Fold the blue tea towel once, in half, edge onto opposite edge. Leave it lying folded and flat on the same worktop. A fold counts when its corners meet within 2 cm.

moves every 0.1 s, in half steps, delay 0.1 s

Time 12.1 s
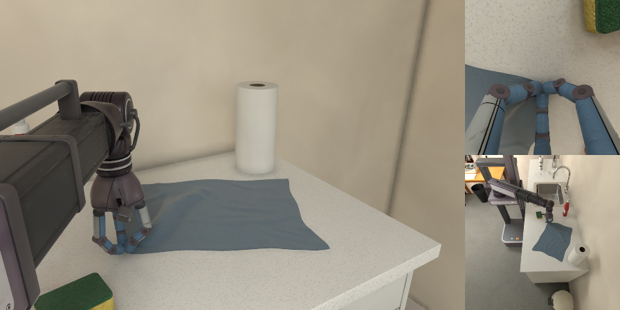C522 R449598391500600500401500512001t500491643i507504642m493504642e450537367

R453500456
R465500467
R478500481
hold
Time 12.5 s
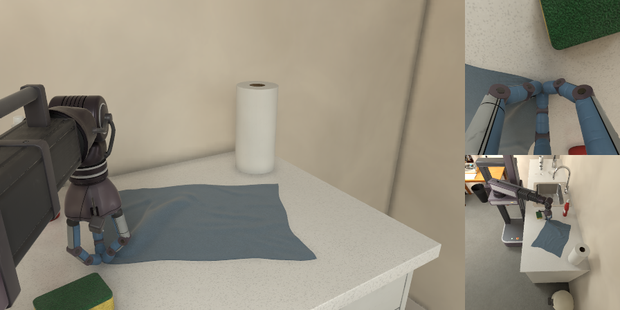C522 R442598385500600500401500512001t500491643i507504642m493504642e443537360

hold
hold
hold
R501500498510498499500
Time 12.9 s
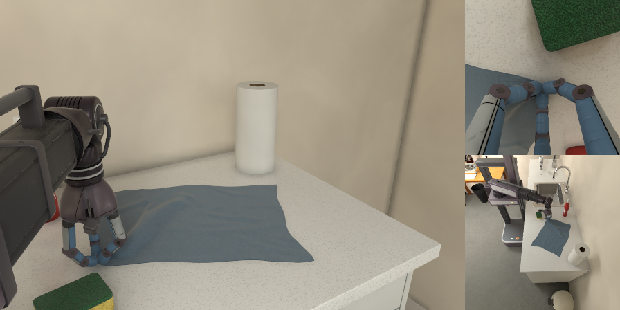C522 R441598384500600500401500512001t500491643i507504642m493504642e442537359

R501498498518498496500
R500494496530498491500
R499490497538498489500
R499484497543496487500
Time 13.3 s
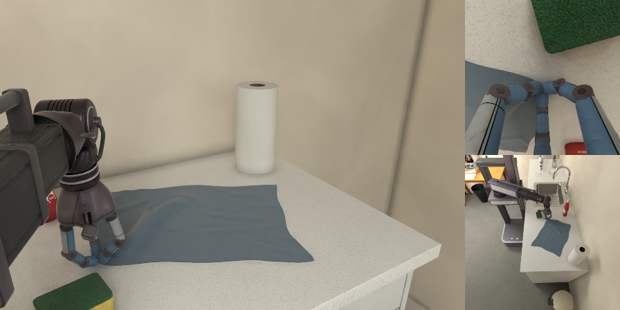C522 R441598384503599510401502512001t500491643i507504642m493504642e441537355

R499476497546494487500
R500470500546494487500
R503464504546492487500
R502458508545492484500
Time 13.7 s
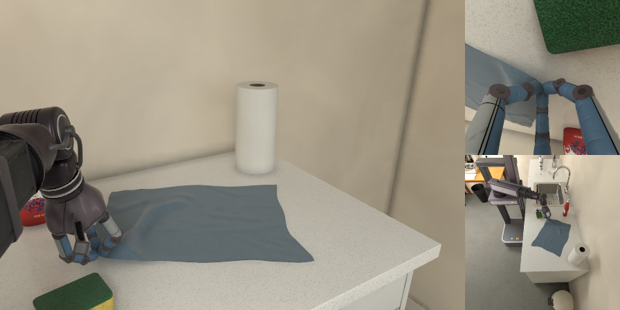C522 R441594385509593534401506510001t500491643i507504642m493504642e438537341

R505452512545490484500
R508448518545490481500
R511444526543488480500
R515440540542486477500
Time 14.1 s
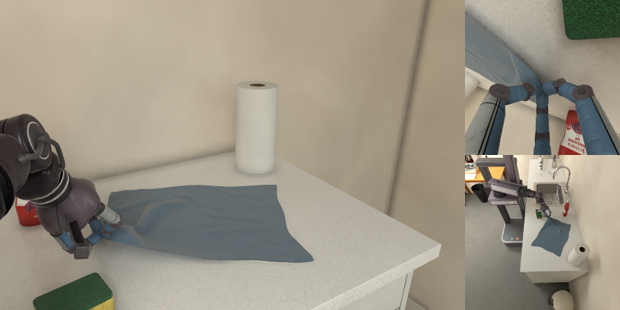C522 R442587388515581557401514507001t500491643i507504642m493504642e436537329

R519438554540486476500
R528440577535484474500
R536446597529484472500
R542464614517482473500
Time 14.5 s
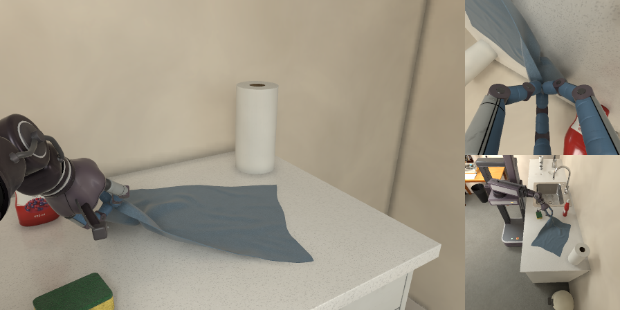C522 R445577397519565573403526503001t500491643i507504642m493504642e437537327

R545480618506484476500
R540496602498486483500
R528504577493490487500
R519506545
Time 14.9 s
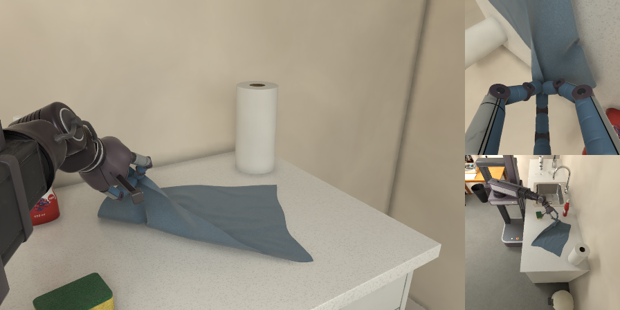C522 R452574415520560578407537496001t500491643i507504642m493504642e441537341

R509504521
hold
hold
R500500500
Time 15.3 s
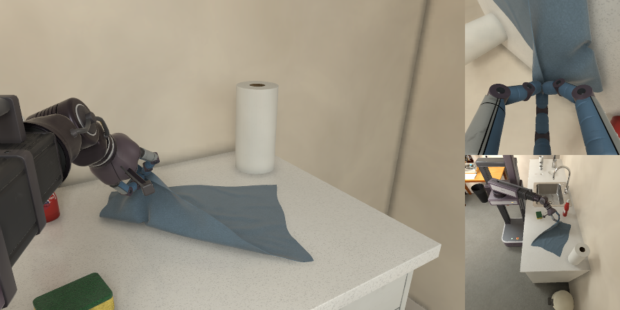C522 R454574419521561577408539493001t500491643i507504642m493504642e443537347

hold
hold
hold
hold
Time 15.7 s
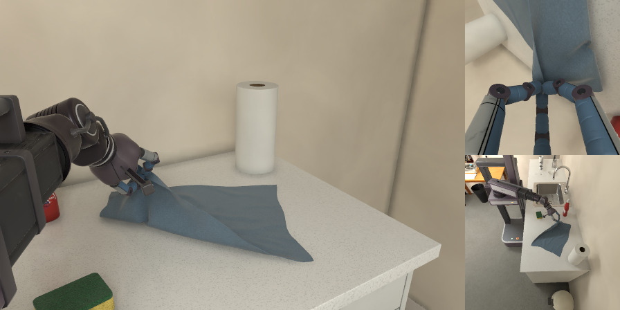C522 R454574419521561577408539493001t500491643i507504642m493504642e443537347

hold
R507512520492496498500
R515524543483492498500
R524542561471488495500
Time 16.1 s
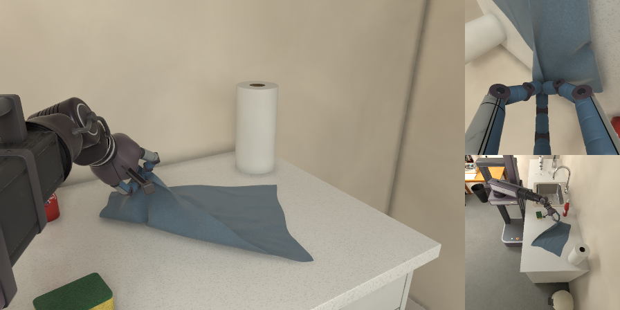C522 R454575420520562576409540492001t500491643i507504642m493504642e443537348

R525552566462486498500
R522558560455486498500
R518558551453488502500
R513556539452488504500
